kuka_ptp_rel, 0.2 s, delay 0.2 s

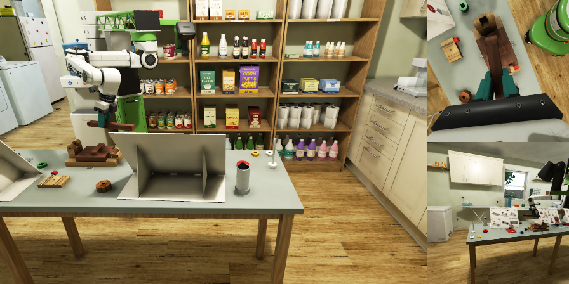R joints 92 95 -97 96 -97 99 146, 614 -376 206, -28 -21 -94, -59 81 -1, 23. Torso joints 418. Base. Camera 1748 -642 601, -70 57 -43, 63 78 -1

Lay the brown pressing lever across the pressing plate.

PTP_REL {A1 5.77, A2 -0.42, A3 -1.24, A4 3.92, A5 -4.94, A6 -5.24, A7 -4.49}
GRIP(0.0)
SET_base({forward 0.2, left 0.2, turn_left 0.02})
